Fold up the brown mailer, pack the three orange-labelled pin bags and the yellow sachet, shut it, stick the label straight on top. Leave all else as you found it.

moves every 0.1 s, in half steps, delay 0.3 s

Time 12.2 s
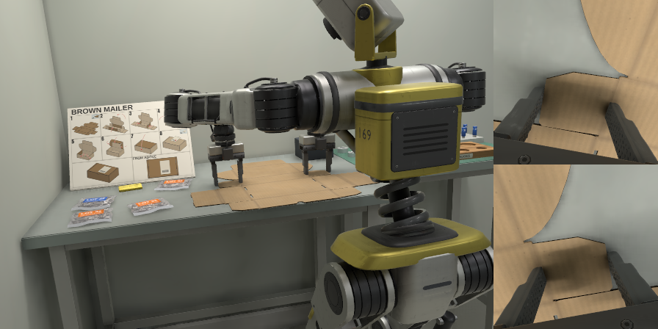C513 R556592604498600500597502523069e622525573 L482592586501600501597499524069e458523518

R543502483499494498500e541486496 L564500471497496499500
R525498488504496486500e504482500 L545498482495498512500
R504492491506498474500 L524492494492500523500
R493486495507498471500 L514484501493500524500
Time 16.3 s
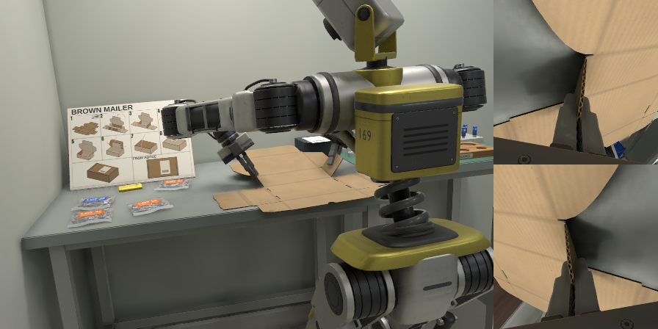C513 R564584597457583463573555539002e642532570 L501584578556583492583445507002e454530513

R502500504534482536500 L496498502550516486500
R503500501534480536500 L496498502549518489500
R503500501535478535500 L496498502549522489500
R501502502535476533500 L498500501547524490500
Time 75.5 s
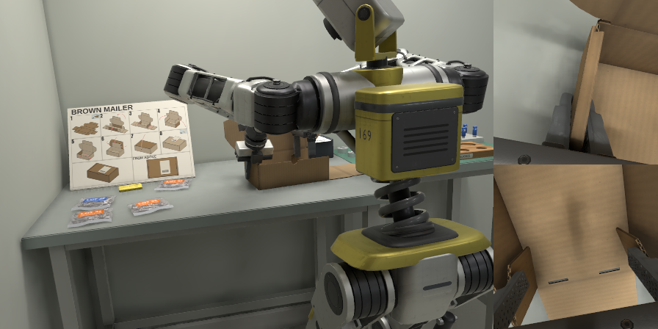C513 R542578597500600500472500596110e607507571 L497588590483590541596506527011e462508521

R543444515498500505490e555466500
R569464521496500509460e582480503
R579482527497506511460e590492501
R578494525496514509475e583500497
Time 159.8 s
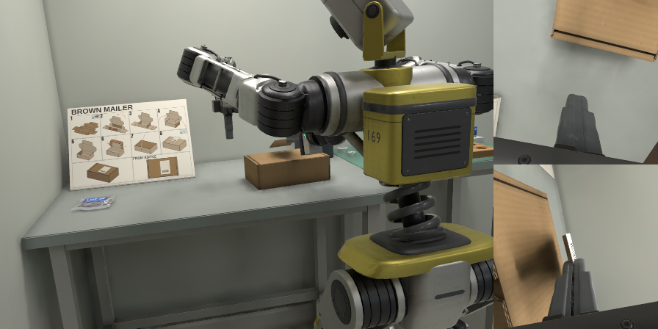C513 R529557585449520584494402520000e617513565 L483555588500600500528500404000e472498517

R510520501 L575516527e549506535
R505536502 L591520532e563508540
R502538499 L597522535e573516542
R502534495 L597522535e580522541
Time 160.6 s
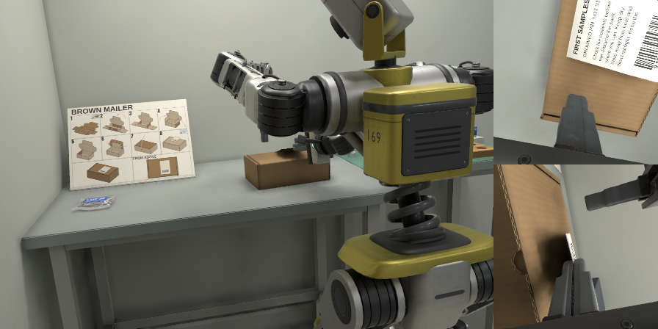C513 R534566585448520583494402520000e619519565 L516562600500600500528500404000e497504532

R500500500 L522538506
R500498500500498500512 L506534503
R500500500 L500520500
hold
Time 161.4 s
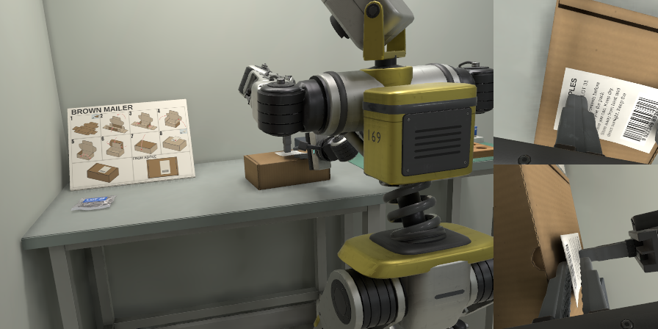C513 R534568584447520583494402519012e619520565 L529572604500600501528501404000e507511535

R530486463494498501500
R544486485488494500507 L499506498498500501512
R562486514481488499500 L502496487
R578486537475484500507 L508484473499500498512
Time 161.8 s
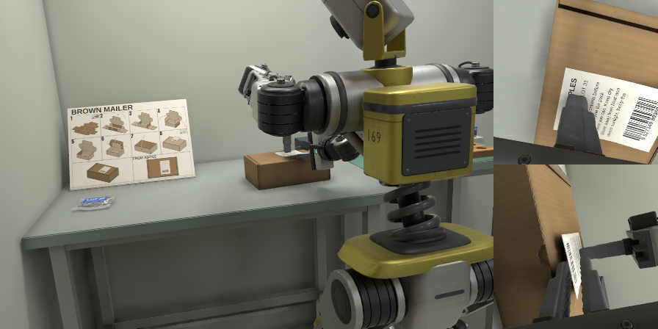C513 R537567578447521582494402521012e621519565 L529572604500600501528501404000e507511535

R584486545473482501500e665464455 L511482457
R583486543471482502507e658480435 L514492447500500500508e454460482
R583486543470482500500e640488423 L512504452e467470486
R583486543473482501507e614488421 L509510463
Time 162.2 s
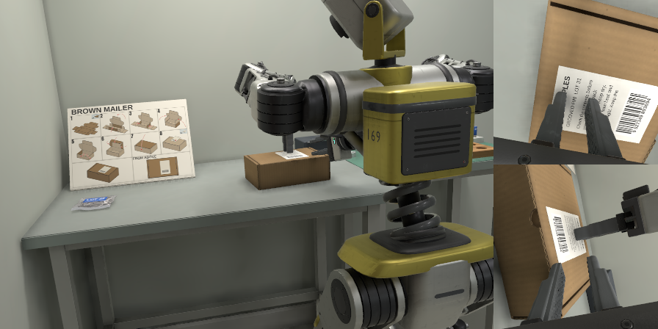C513 R552564582440533573491407535026e649510560 L530570600501600500528500404022e500506533

R576486538476484502500e577482432 L505518477
R566488532478484501500e544462448 L501520490
R551488527482488501525e517448468 L500518496
R525492516489494501500e502464487
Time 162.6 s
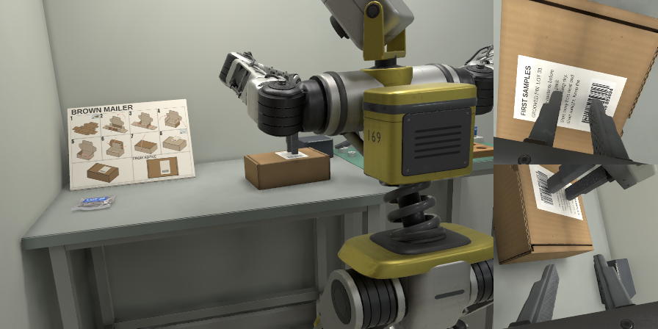C513 R570561592431546556486416552040e675507544 L533572591500600500528500404030e494502531

R506498506e498486496
R500502500500500500500
R498502501500500500525 L494502494
L478466489
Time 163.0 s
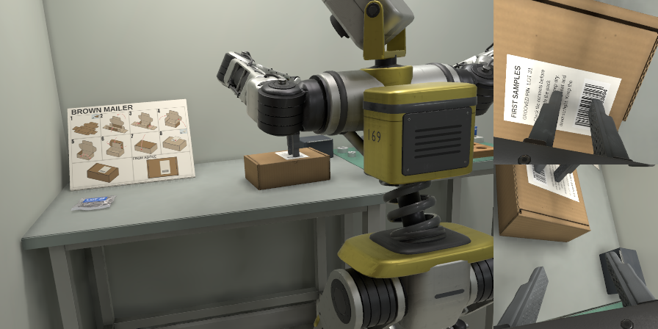C513 R579558596427551546483421559065e677500540 L533572590500600501528501404031e494502531

L455440481498500501514
L434440475
L417460466499500498516e431472458
L409468464e430476452
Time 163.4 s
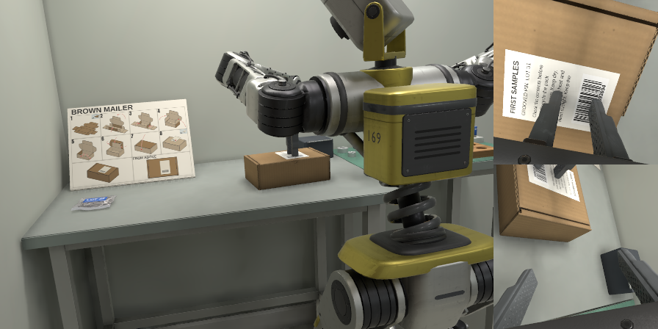C513 R579559596427551546483421560090e677500540 L530568589500600500528500404033e489499528

L408470462498500501514e435482449
L409470464e439490447
L409470464500500500515e442490445
L408470462e447490442
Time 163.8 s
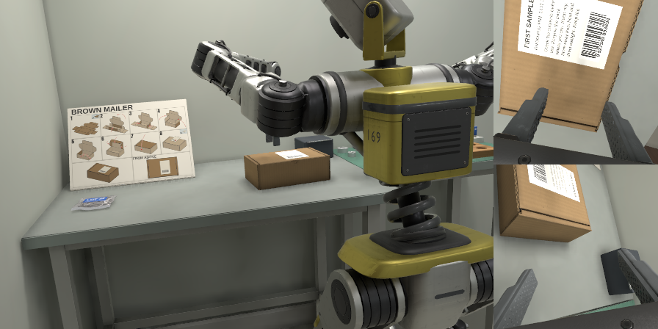C513 R579559596427551546483421560090e677501540 L511559581501600500528500404073e474494517

L423476467
L461488483
hold
L501500502
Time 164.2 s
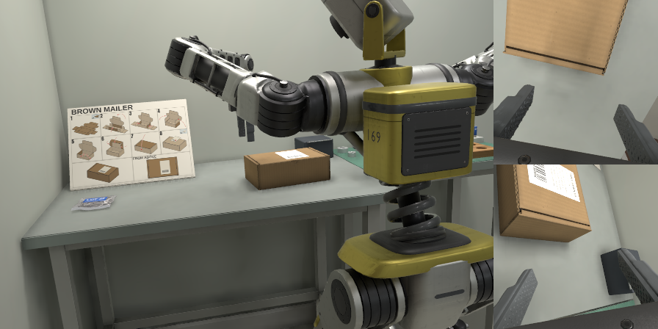C513 R579559596427551546483421560090e677501540 L491552573501600501528500404089e463492505

hold
hold
hold
hold
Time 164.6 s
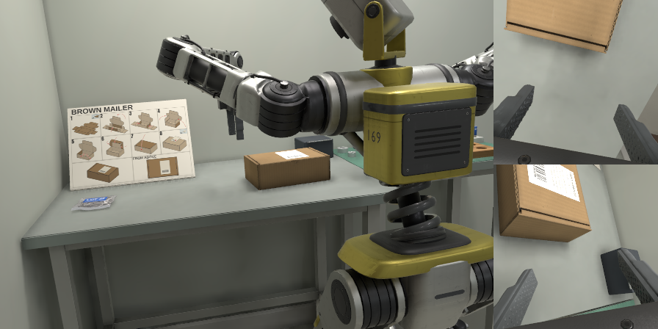C513 R579559596427551546483421559090e677500540 L489551572500600500528500404089e462492504

hold
hold
hold
hold
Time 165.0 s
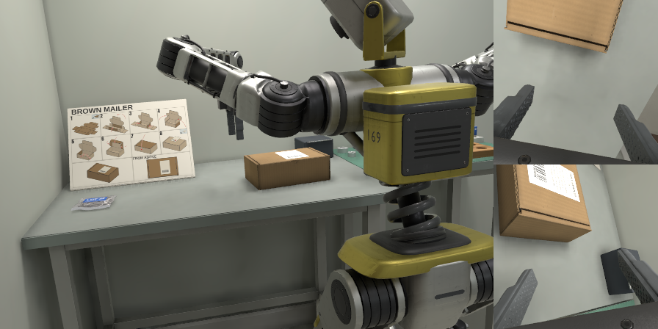C513 R579559596427551546483421559090e677500540 L489551572500600500528500404089e462492504

hold
hold
hold
hold
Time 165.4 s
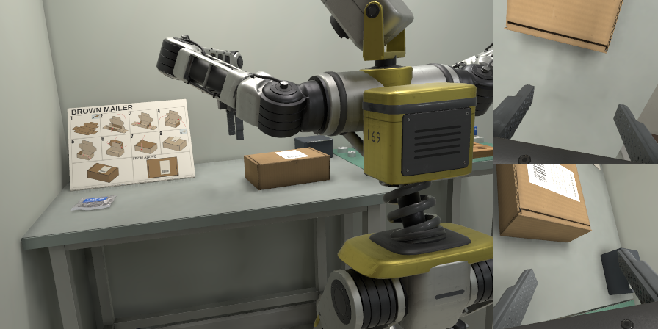C513 R579559596427551546483421560090e677501540 L489551572500600500528500404089e462492504

done
